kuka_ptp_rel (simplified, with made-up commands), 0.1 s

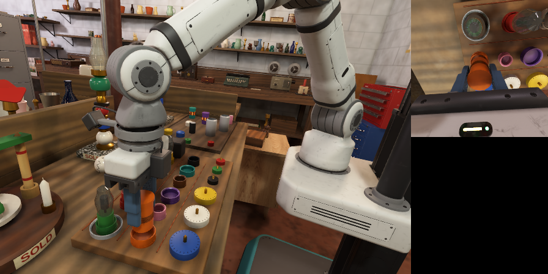R joints -59 39 87 0 54 48, 372 514 90, 0 0 -100, 19 -98 0, 38. Torso joints 384. Camera 167 747 340, 37 -86 -35, -90 -42 9

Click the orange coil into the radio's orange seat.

PTP_REL {A1 -0.12, A2 0.34, A3 0.17, A4 -0.01, A5 -0.50, A6 0.12}
GRIP(0.2)
